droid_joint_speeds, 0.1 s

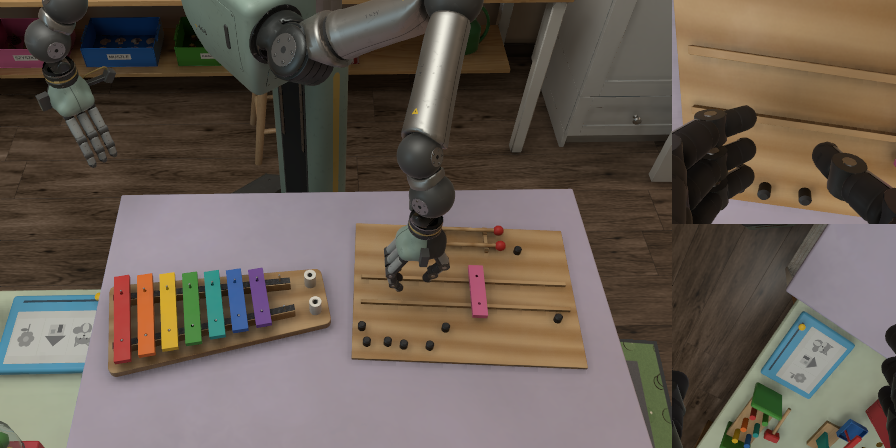R joints 131 3 -110 92 -71 41 88, 483 40 204, 0 0 -100, 0 100 0, 126, tips 0 -75 145, 23 74 147, 0 74 147, -23 74 147. L joints 38 140 -72 112 -53 28 40, 138 667 94, 5 -1 -100, -78 62 -4, 37, tips 0 28 145, 23 -27 147, 0 -27 146, -23 -27 147. Torso joints 590. Base. Camera 734 1154 1210, -39 -48 -79, -78 63 1

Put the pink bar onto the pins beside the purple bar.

[0.00, 0.00, 0.00, 0.00, 0.00, 0.00, 0.00, 0.00, 0.000, 0.000, 0.000, 0.000, 0.000, 0.000, 0.000, 0.000, 0.000, 0.000, 0.000, 0.000, 0.01, 0.08, -0.50, -0.47, 0.19, 0.24, -0.77, 0.70, 0.000, 0.000, 0.000, 0.000, 0.000, 0.000, 0.000, 0.000, 0.000, 0.000, 0.000, 0.000, 0.000, 0.000, 0.000, 0.00]
